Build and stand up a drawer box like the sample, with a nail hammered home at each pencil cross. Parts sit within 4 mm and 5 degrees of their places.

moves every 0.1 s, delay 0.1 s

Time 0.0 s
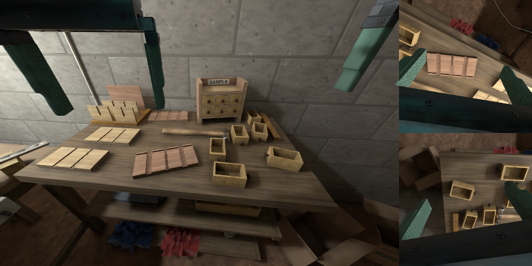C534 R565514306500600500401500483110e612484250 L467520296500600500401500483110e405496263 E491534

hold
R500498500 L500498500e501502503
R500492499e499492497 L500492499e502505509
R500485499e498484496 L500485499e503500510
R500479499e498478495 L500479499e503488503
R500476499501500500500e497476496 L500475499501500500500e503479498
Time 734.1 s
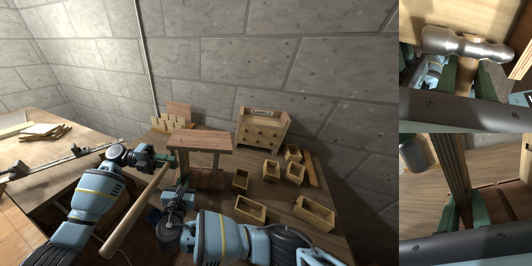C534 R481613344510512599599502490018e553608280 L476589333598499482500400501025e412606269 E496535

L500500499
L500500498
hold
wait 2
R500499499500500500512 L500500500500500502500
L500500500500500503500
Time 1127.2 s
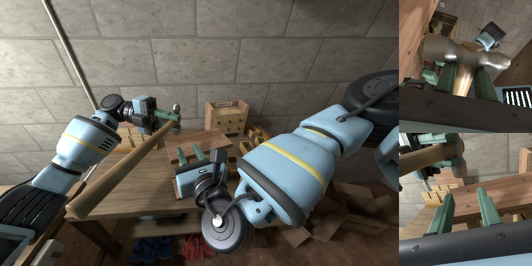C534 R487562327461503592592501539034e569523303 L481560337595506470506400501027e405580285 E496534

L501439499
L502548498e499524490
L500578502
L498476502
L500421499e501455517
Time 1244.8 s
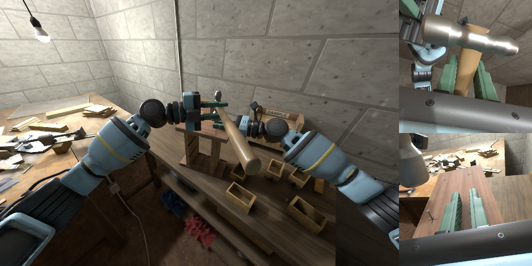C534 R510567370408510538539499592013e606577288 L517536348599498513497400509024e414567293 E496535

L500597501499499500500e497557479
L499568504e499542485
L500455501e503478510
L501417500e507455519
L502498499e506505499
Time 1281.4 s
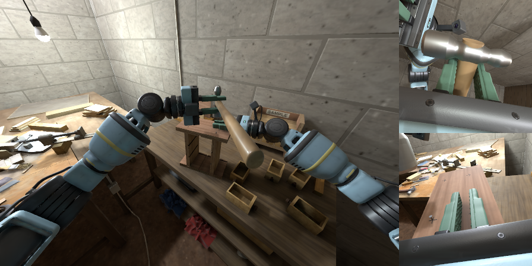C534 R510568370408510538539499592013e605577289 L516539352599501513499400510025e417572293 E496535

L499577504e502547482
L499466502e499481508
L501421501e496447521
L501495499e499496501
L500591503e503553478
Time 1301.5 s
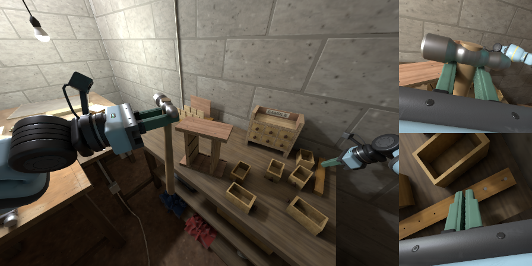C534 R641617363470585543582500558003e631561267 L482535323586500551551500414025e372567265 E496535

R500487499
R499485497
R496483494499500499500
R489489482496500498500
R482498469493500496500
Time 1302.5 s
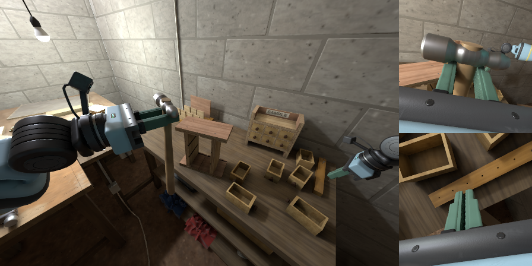C534 R624612334483595525582499558003e641552245 L482535323586500551551500414025e372567265 E496535

R466506470488500493500
R474505482491500495500
R487502492495500497500
R494501497
R494501498498500499500
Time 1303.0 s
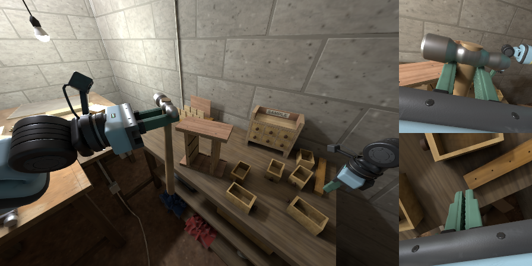C534 R615613327490598514582500557003e641552245 L482535323586500551551500414025e372567265 E496535

R494501498498500499500
R494501499498500499500
R494501498498500499500
R494501498498500498500
R495500498
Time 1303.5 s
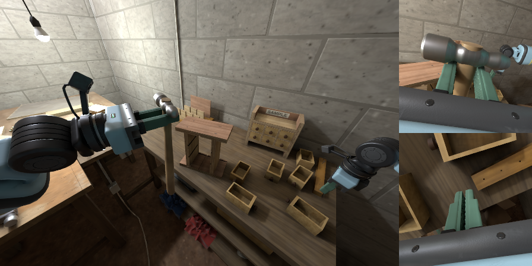C534 R611614326493599510582500557003e640553248 L482535323586500551551500414025e372567265 E496535

R494501498498499499500
R494501498498499499500
R492500500498499498500e497508507
R492500499e497516504
R494502497498500499500e497522501
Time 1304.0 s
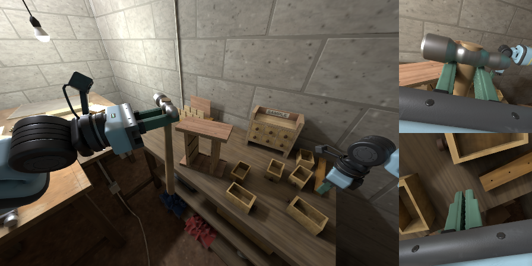C534 R607614326495600507581500559003e639557250 L482535323586500551551500414025e372567265 E496535

R491501500498499498500e493531506
R487500503498497498500e487543510
R491502499498500498500e483551506
R500505493498503499500e484545499
R500506492497503499500e489528500
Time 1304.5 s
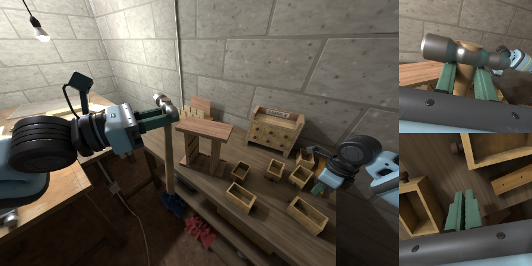C534 R604616324497600504581500559003e633578252 L482535323586500551551500414025e372567265 E496535

R496504495497501498500e493513504
R493502498498500498500e495507505
R495507499e497505502
R497512500e498504499
R498513502
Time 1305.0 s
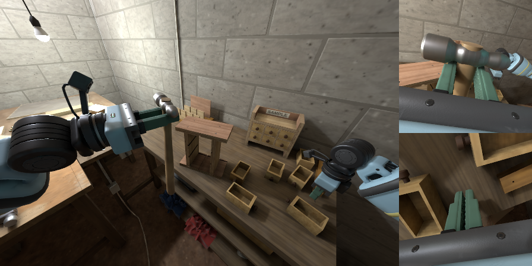C534 R602620323500600500582500558003e630583253 L482535323586500551551500414025e372567265 E496535

R497510504500500500500
R496508505
R496507505
R497508504
R498508503
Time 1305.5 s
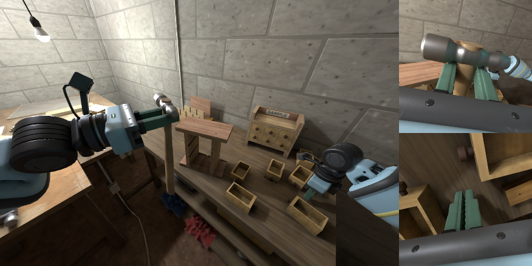C534 R600624325500600500582500558003e628586255 L482535323586500551551500414025e372567265 E496535

R499505502
hold
hold
R500500500500500500510
hold
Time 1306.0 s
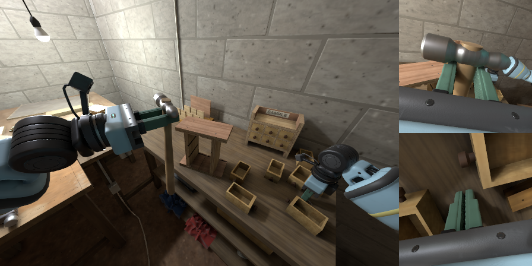C534 R600625326500600500582500558004e627587255 L482535323586500551551500414025e372567265 E496535

hold
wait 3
R501500499
R502500497
R504500494
R506500492
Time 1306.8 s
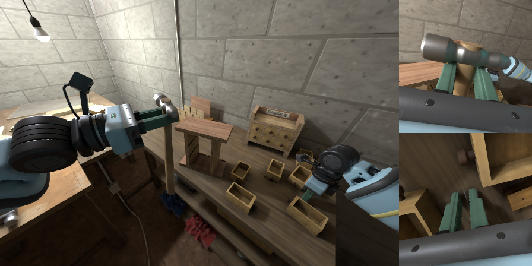C534 R600626325500600500582500558013e628586254 L482535323586500551551500414025e372567265 E496535

R506500493
R503500496
R501500498
hold
hold
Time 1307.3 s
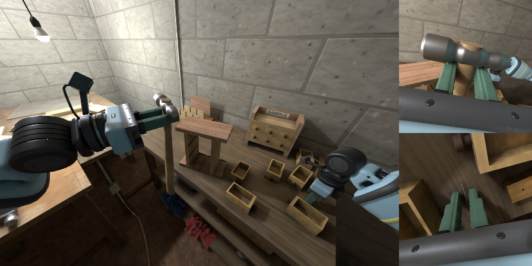C534 R602626323500600500582500558013e630585252 L482535323586500551551500414025e372567265 E496535

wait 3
R500501500
R500502500
hold
R500502500
R500502500
R500502499
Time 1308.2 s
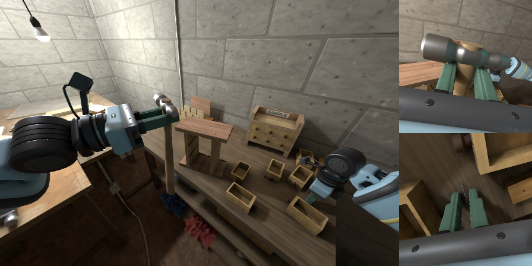C534 R602627323500600500582500558013e630585252 L482535323586500551551500414025e372567265 E496535

R501502499
R501503500
R500503500
R500500500 L500500500
hold
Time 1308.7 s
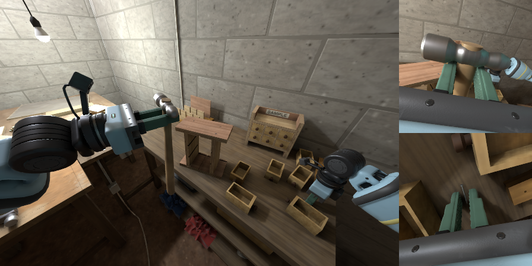C534 R602627323500600500582500558013e630585252 L482535323586500551551500414025e372567266 E496535

hold
hold
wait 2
R500500500500500500487
hold
hold
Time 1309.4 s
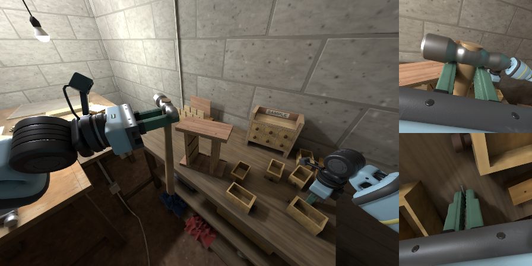C534 R602627323500600500582500558001e630585251 L482535323586500551551500414025e372567265 E496535

hold
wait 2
R500489500 L503499503497501499500
R498477501 L506498507493501497500
R491470505501497504500 L508498511489501495500
R482469508502494509500 L509497513487502494500
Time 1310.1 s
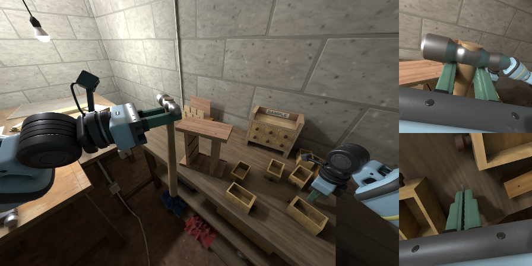C534 R601619324498600501581502559001e630584254 L485535326587502550550489414025e374567268 E496535

R475472512502491513500e498493513 L511497515485502493500
R471477514503490514500e497492515 L512497515484502493500
R469479514503490515500e497492514 L512497516484502493500
R468479514503490516500e494496515 L511497516484502493500
R468477514504490516500e491501516 L512497515484502492500
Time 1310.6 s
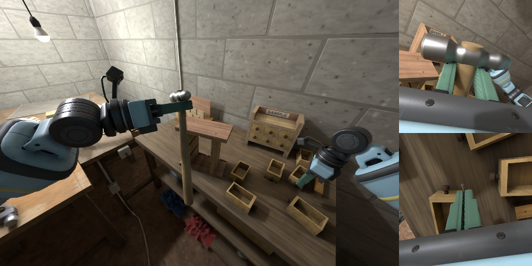C534 R585606330472596503566518573001e627581262 L491534334589504545543458420025e382567276 E496535

R467476514504490516500e491499516 L512497515484502492500
R466471513504491516500e492495516 L512497516484503493500
R465465512505492516500 L512496516484503493500
R464462511506493516500 L512497516484502492500
R464459511506493517500 L511496515483502492500
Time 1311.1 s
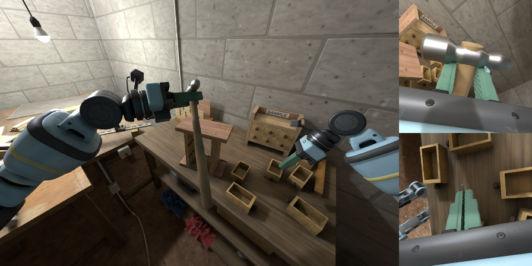C534 R566589337444583504546527584001e621580271 L498533343592504540531430436025e392567283 E496535

R465459511506493516500 L511497515483502493500
R466461512506493516500 L512496516484502493500
R468470514507494516500 L512496516484502493500
R471478517508495517500 L512496516484502492500
R475486519509496516500 L512497516484502492500
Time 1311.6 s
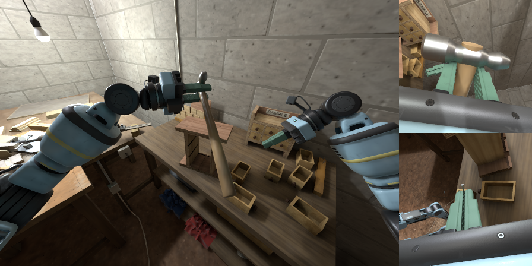C534 R549571344421562504527527592001e611582281 L504531352594503535518410460025e402567288 E496535

R477492520510496516500 L512497516484502493500
R478494520510497516500 L511496515484502493500
R478494521510498516500 L511496515484502493500
R478493521510498516500 L511497514485502493500e517495506
R479491521510499516500 L509497512487502494500
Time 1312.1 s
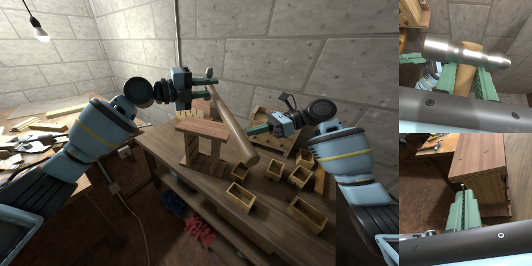C534 R537567355406534508514516598001e599588286 L510530360595500530504401489025e413566293 E496535

R479489521509500516500 L507497509490501495500
R479487521509501516500 L505498506493501497500
R479486520509502516500 L503498503496501498500
R480488519509503515500
R478497516507502511500 L500499500
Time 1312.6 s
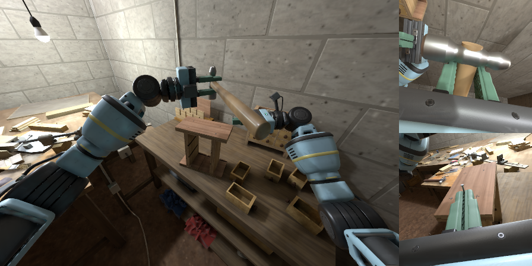C534 R524560368401501513513502599001e585592290 L513530363596498529498400500025e418565294 E496535

R476506511504501507500
R478510506
R484511503
R492506501
hold
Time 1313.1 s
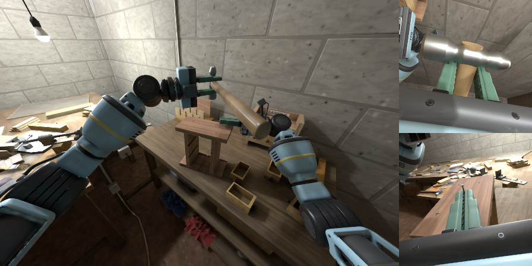C534 R516564370401497514514501599001e578594291 L513530363596498529498400500025e418565294 E496535

hold
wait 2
R501501499500500498500
R502501498500500497500
R503501498500500496500
R503502498500500495500
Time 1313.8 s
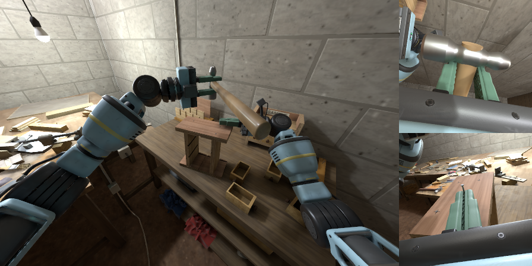C534 R517565370401501514514500599001e579594291 L513530363596498529498400500025e418565294 E496535

R502503498500500496500
R500504499
R500503500
hold
R500500499
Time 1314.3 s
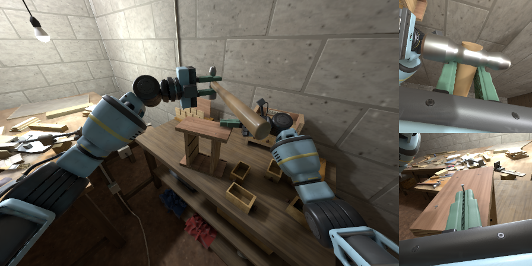C534 R517566370401504514514500599001e580594291 L513530363596498529498400500025e418565294 E496535

hold
hold
R500501500500500499500
hold
R500501500
R500502499
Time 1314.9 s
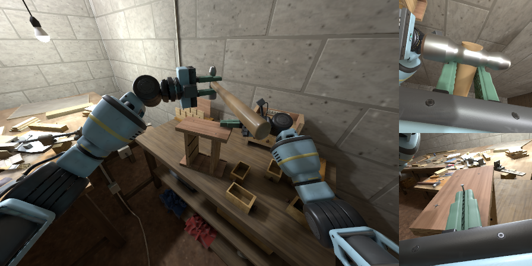C534 R517566369401505514514500599001e580594291 L513530363596498529498400500025e418565294 E496535

R500502499
R500502500
hold
R500502500500500499500
hold
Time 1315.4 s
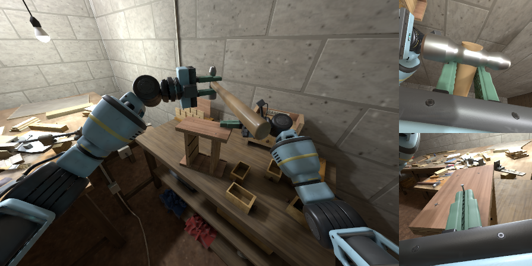C534 R517567369401505514514499599001e580594291 L513530364596498529498400500025e418565294 E496535

hold
L505507502
L512516504
L517523506
L517524506499499500500
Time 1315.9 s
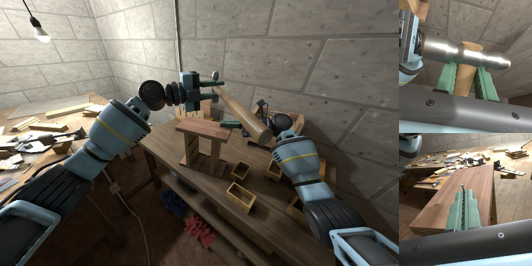C534 R517567369401505514514499599001e580594291 L517536365596498529498400500025e422569294 E496535

L514520505
L510515504
L505507502
hold
hold
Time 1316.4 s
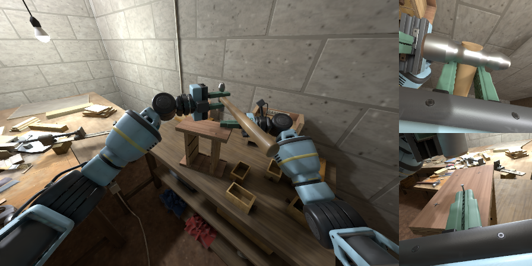C534 R517567369401505514514499599001e580594291 L521543367596499529499400500025e426572294 E496535

L503498499
L506496498500501500500
L505496498e500494502
L501496499e497494502
L499490500e498492502
L500488500e500493502
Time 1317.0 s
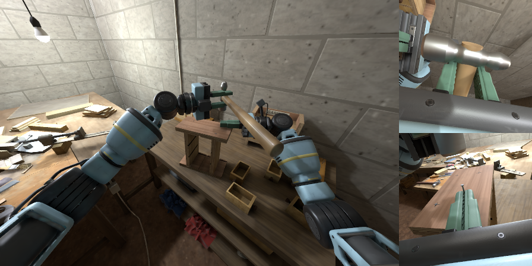C534 R517567369401505514514499599001e580594291 L523540366596499529499400500025e426569294 E496535

L501523500e501515496
L500555501
L499514501
L500457499499500500500
L501485499e498488503
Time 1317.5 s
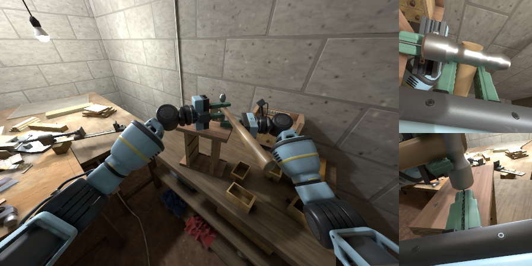C534 R517567369401505514514499599001e581594290 L523546366596498529498400500025e427571294 E496535

L500542500e500523492
L499528502e500518495
L500474500e499486505
L501468499e499479506
L501486499e499491502
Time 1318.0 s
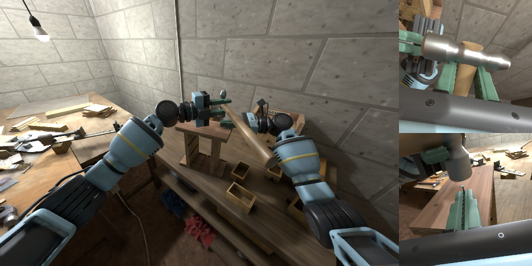C534 R517567369401505514514499599001e580594291 L523543366596499529499400501025e426571294 E496535

hold
hold
hold
L500492500
L500462500
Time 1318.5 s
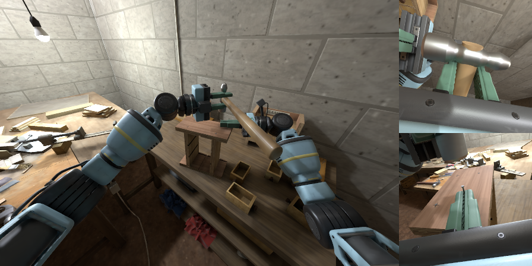C534 R517567369401505514514499599001e580594291 L523543366596500529499400501025e426570294 E496535

L500445500499500500500e501461508
L500509500e498503499
L499596503e499560483
L499561503
L500442499
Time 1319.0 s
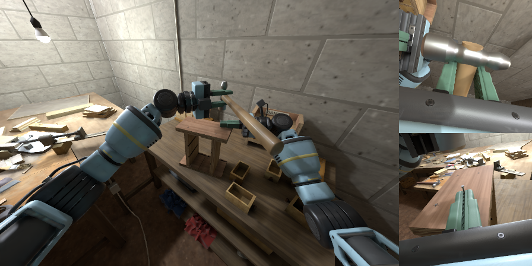C534 R517567370401505514514499599002e580594291 L523553366596499529498400501025e427577292 E496534

L502423497499500502500
L501519498e498509497
L498596504e499558483
L498548504e500531491
L501469499e499482506
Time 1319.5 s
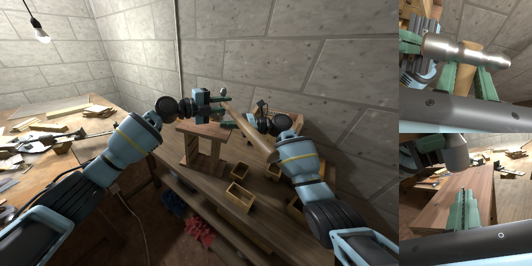C534 R517567370401505514514499599001e581594291 L523553366596498529498400501025e427577292 E496535

L502464498e497475508
L500484498
L499500501
hold
hold
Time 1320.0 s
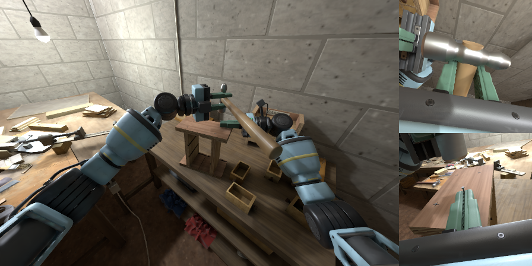C534 R517567369401505514514499599001e580594291 L523543366596501529500400502025e426571294 E496535

hold
hold
R500500500500500500500
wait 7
R500500500500500500512
hold
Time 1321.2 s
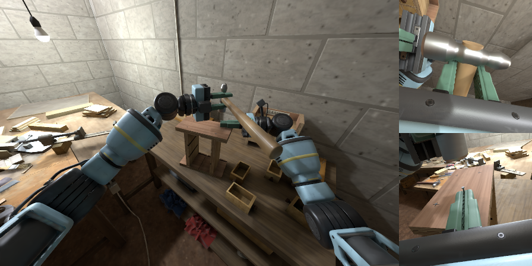C534 R517567369401505514514499599008e580594291 L523543366596500529500400502025e426571294 E496535

hold
hold
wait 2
R506498499500500500521
R514496498
R522494496
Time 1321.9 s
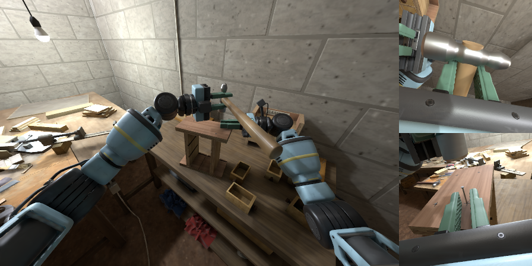C534 R519566369401505514514499599028e582594290 L523543366596500529500400502025e426571294 E496535

R526492495
R528491496
R526491496
R521493497
R515495497
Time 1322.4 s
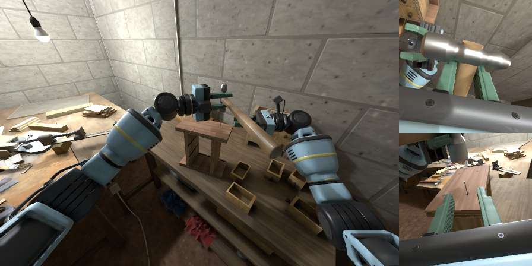C534 R532562367401505514514499599034e589592289 L523543366596501529500400502025e426571294 E496535

R508497499
hold
R500500500
hold
R499498499500500499479
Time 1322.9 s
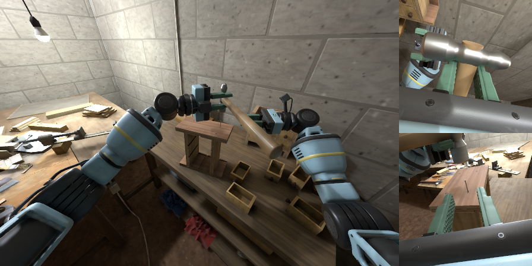C534 R536561367401505514514499599034e590591289 L523543366596501529500400502025e426571294 E496535

R495491498502500499500
R490484496504500499500
R482483489504500497500
R479485483503499494500
R490488484500497489500
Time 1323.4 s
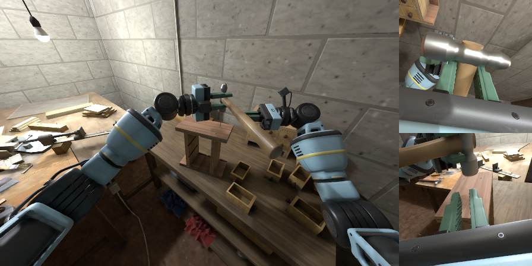C534 R529555362401510514513493599013e590590289 L523543366596500529500400502025e426571294 E496535

R504490490496495486500
R512492495494495484500 L500499500
R514492496494496484500
R515490496494496484500
R515490495494495484500
